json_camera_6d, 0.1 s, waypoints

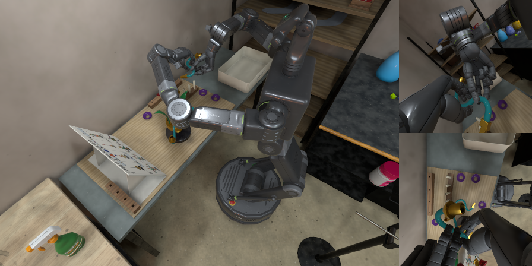R -28 -322 1096, -83 53 20, 43 35 83, 7, tips 15 35 124, 24 57 126, 5 57 125, -10 42 57, -22 42 51. L -52 -345 1103, 27 32 91, -64 77 -8, 13, tips 16 -32 124, 26 -59 126, 8 -62 125, -10 -43 56, -21 -38 54. Base. Camera 1876, -4 -59 -80
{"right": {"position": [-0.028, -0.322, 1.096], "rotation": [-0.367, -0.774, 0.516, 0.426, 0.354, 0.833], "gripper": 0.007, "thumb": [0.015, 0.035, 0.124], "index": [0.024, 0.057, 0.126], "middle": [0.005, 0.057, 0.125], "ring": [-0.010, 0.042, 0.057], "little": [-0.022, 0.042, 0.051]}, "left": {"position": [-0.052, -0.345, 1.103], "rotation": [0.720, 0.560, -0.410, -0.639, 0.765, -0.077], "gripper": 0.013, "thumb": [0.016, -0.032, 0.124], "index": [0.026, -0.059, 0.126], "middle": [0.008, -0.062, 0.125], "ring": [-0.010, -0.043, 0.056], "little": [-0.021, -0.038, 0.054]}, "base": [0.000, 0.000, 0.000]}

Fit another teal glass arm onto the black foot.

{"right": {"position": [-0.027, -0.322, 1.096], "rotation": [-0.367, -0.774, 0.516, 0.425, 0.354, 0.833], "gripper": 0.000, "thumb": [0.019, 0.065, 0.111], "index": [0.020, 0.040, 0.119], "middle": [0.005, 0.044, 0.118], "ring": [-0.010, 0.042, 0.056], "little": [-0.021, 0.041, 0.052]}, "left": {"position": [-0.057, -0.352, 1.082], "rotation": [0.720, 0.560, -0.411, -0.639, 0.765, -0.077], "gripper": 0.030, "thumb": [0.015, -0.024, 0.124], "index": [0.025, -0.069, 0.126], "middle": [0.007, -0.070, 0.125], "ring": [-0.010, -0.043, 0.060], "little": [-0.021, -0.038, 0.057]}, "base": [-0.001, 0.000, 0.000]}
